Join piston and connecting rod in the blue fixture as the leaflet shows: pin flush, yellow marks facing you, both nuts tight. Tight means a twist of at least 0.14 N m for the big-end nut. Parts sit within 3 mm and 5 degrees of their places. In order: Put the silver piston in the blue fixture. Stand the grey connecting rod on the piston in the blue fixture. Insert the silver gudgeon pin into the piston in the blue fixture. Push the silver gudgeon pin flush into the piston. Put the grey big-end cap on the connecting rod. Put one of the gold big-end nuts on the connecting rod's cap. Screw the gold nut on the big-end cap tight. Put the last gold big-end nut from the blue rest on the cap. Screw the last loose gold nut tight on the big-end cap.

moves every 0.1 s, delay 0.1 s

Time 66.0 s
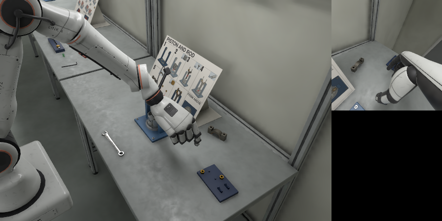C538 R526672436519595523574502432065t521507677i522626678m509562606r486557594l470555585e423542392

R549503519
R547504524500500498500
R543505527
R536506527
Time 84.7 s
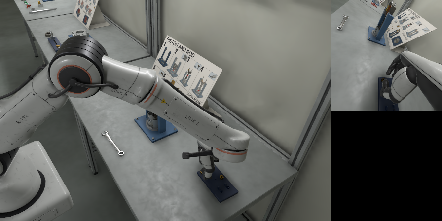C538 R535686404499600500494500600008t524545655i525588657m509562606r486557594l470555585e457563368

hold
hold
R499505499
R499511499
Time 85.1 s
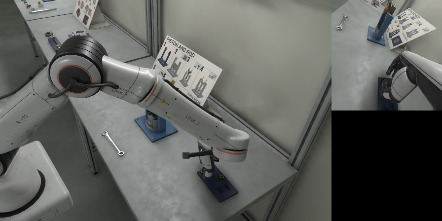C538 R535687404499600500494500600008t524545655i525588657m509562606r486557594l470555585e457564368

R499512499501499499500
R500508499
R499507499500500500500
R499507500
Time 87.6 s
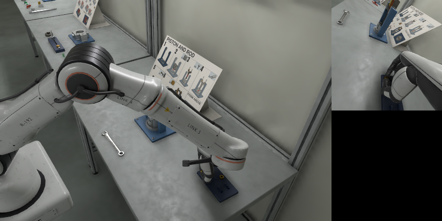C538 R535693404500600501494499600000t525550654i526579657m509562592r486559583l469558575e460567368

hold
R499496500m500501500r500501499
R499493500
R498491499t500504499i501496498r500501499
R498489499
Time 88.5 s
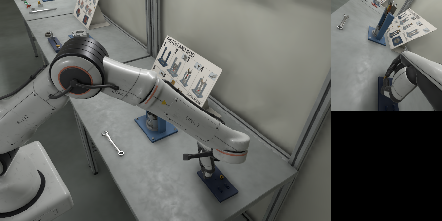C538 R534681405500600501492499600000t524551654i526579657m509563591r486560582l469558574e455561368

R485458519500494501500
R481457524500493501500
R478459528500492501500
R477462530500492501500
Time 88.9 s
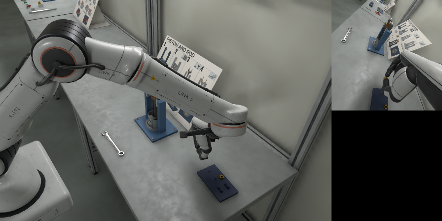C538 R527663415500600500481499598000t524551654i526579657m509563591r486560582l469558574e446553372

R477464533501493501500
R476466534501493501500
R474468536500492501500
R473470537500491501500
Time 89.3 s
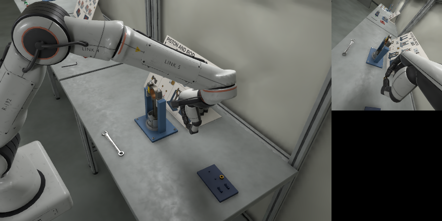C538 R516648430500600500470500595000t524551654i526579657m509563591r486560582l469558574e438547377

R473473538501492501500
R473476539501492501500
R473479540501491501500
R473482540501491500500
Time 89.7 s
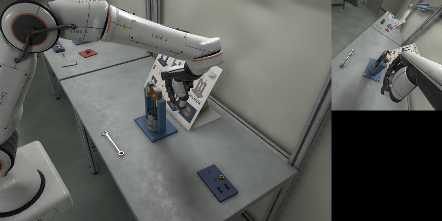C538 R506639445500600500459500591000t524551654i526579657m509563591r486560582l469558574e432544382

R474488537501492500500
R477494533501493500500
R484500525501494500500
R489503517501496500500
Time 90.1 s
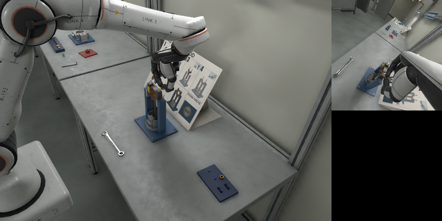C538 R496634461501600500449500586000t524551654i526579657m509563591r486560582l469558574e429544388

R494502508
hold
hold
hold
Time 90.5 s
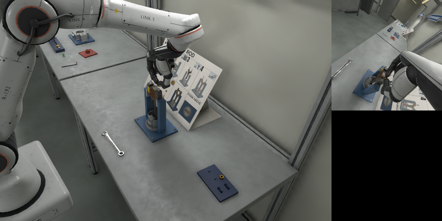C538 R494635464501600500447500585000t524551654i526579657m509563591r486560582l469558574e429544389

hold
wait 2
R500500498
hold
hold
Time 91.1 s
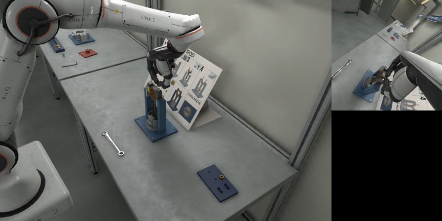C538 R494635464500600501447500585000t524551654i526579657m509563591r486560582l469558574e429544388

hold
R499500499
R499502500
R499503501
R500504501
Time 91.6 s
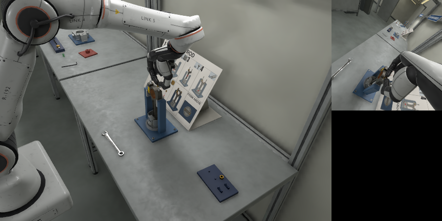C538 R494636464500600501447500585000t524551654i526579657m509563591r486560582l469558574e430545389

R500504500
R500503500
R499502499
R499502499
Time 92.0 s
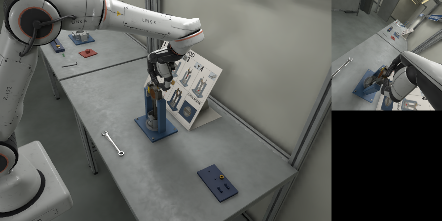C538 R494638465500600501447500585000t524551654i526579657m509563591r486560582l469558574e430545389

R499503499
R500503499
R500503499
R499502499
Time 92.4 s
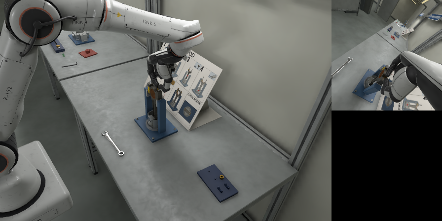C538 R494640465500600501447500585000t524551654i526579657m509563591r486560582l469558574e431545389

R499502499
R499499499
hold
hold
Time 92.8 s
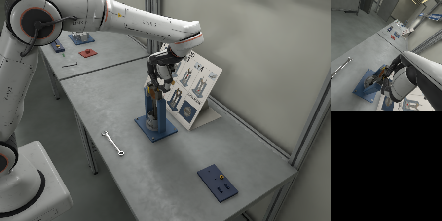C538 R494640465500600501447500585000t524551654i526579657m509563592r486560582l469558574e430545389

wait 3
Ri500497499m500500501r500500501l500500501
Rt500497500i500503500m500500503r500499502l500499502
Rt499495500i501505500m500500504r500499503l501499503
Rt496496500i504504500m500500504r500499504l501499503
Rt491500500i508500500m500500503l501500503
Rt489505500i510496500m500500503r500500503
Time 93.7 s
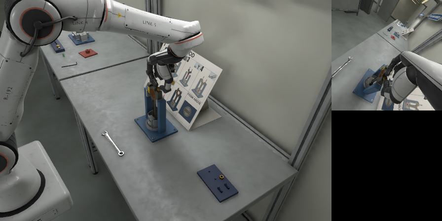C538 R494640465500600501447500585004t519547654i531583657m509563596r486559586l470557578e430545389

Rt491506500i508495500l500500502
Rt497506500i503494500m500500502r500500502
Rt503506499i498494499m500500502
Rt505506499i495493498l501500501
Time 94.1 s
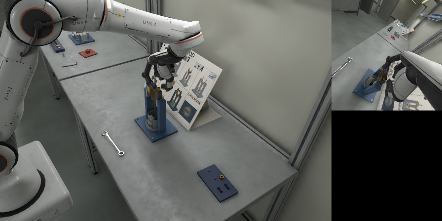C538 R494640465500600501447500585000t513556654i537575656m509563600r486559589l469557580e430545389

Rt505504499r500500501
Rt505503499m500500501
Rt506503499i497496498
Rt506502498i495497497r500500501l500500501
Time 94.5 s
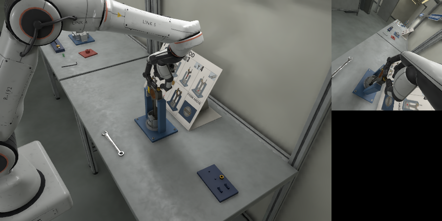C538 R494640465500600501447500585000t515554655i536576658m509563601r486559590l470557581e430545389

Rt507502498i495497497
Rt508503498i495497497
Rt507503498i496496497
Rt507504497i496496497
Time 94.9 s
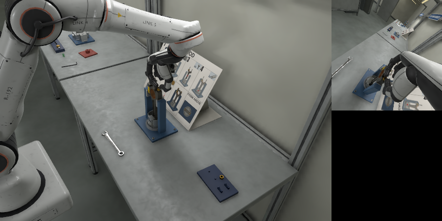C538 R494640465500600501447500585000t522551655i528578657m509563601r486559590l469557582e430545389

Rm500500501
Rt503500499i499501499
Rt501497499i499504500
Rt501496499i499505500
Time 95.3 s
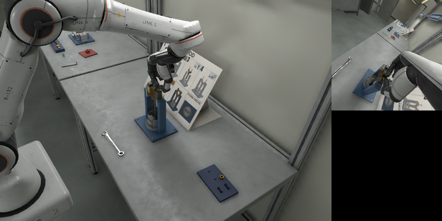C538 R494640465500600501447500585000t525550654i526580656m509563602r486559590l469557582e430545389

Rt498496500i501504500
Rt493499500i507501500
Rt489503500i511497500
Rt488506500i510494500
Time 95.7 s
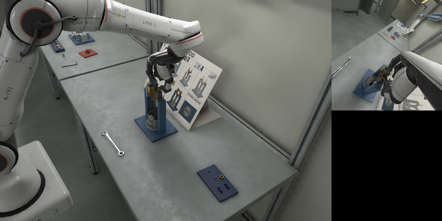C538 R494640465500600501447500585003t518548654i533582656m509563602r486559590l469557582e430545389

Rt493506500i505494500
Rt500506500i500494499
Rt505507500i496494499
Rt506506499i496494498
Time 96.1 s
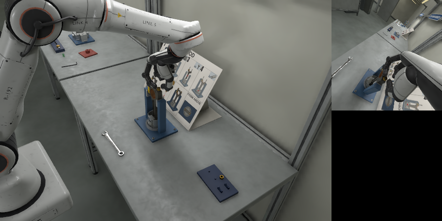C538 R494640465500600501447500585000t513556654i536575657m509563602r486559590l469557582e430545389

Rt504503499i496497499
Rt505502499
Rt506502499i496497498
Rt507503498i496497497
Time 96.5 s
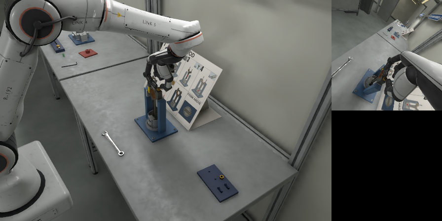C538 R494640465500600501447500585000t516553655i533577658m509563602r486559590l469557582e430545389

Rt507503497i495497497
Rt507503497i495497497
Rt507504497
Rt507505498i498496498
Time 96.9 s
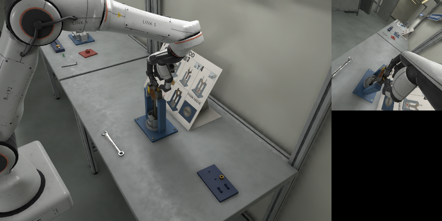C538 R494640465500600501447500585000t522551655i528578657m509563602r486559590l469557582e430545389

hold
Rt502498499i498502500
Rt501496499i499505500
Rt499496499i500505500
